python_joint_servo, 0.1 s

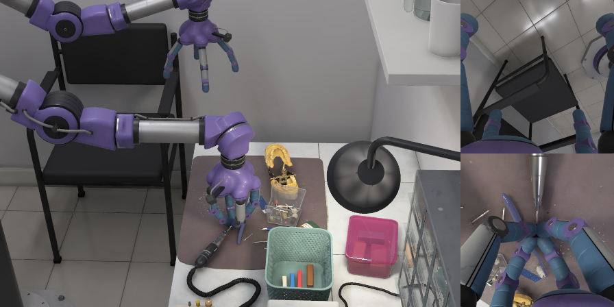R joints 51 8 35 38 -104 -71, 739 -359 22, 0 0 -100, -12 99 0, 6, tips 0 -13 176, 11 0 176, 0 12 175, -11 0 176. L joints 49 0 55 47 -131 138, 736 258 130, 0 0 -100, 0 -100 0, 195, tips 0 110 179, 110 0 179, 0 -110 179, -110 0 179. Camera 533 -1718 1186, 12 81 -57, 99 -16 -2
right.servo_j([0.890, 0.142, 0.609, 0.662, -1.821, -1.235])
right.gripper.move(0.006)
right.move_thumb(0.000, -0.013, 0.176)
right.move_index(0.011, 0.000, 0.176)
right.move_middle(0.000, 0.012, 0.175)
right.move_ring(-0.011, 0.000, 0.176)
left.servo_j([0.850, 0.000, 0.963, 0.829, -2.283, 2.400])
left.gripper.move(0.195)
left.move_thumb(0.000, 0.110, 0.179)
left.move_index(0.110, 0.000, 0.179)
left.move_middle(0.000, -0.110, 0.179)
left.move_ring(-0.110, 0.000, 0.179)

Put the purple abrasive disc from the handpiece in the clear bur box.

right.servo_j([0.901, 0.136, 0.591, 0.653, -1.811, -1.236])
right.gripper.move(0.000)
right.move_thumb(0.000, -0.010, 0.174)
right.move_index(0.005, 0.001, 0.172)
right.move_middle(0.000, 0.008, 0.173)
right.move_ring(-0.006, -0.001, 0.173)
